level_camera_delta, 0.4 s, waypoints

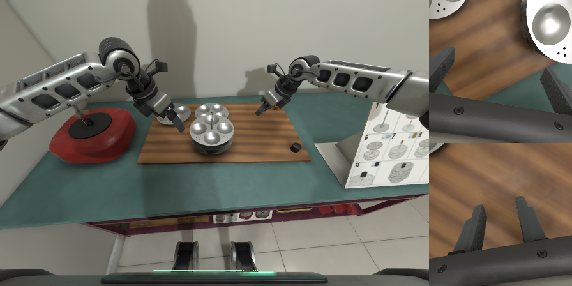R 196 365 483, -27 92 30, 74 0 67, 38. L -150 310 359, 18 96 23, 78 1 -62, 109. Base. Head 0 50. Camera 454, 0 77 64, 100 0 0

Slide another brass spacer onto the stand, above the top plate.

R541508538508535505500 L487501498495528504500 B500500500
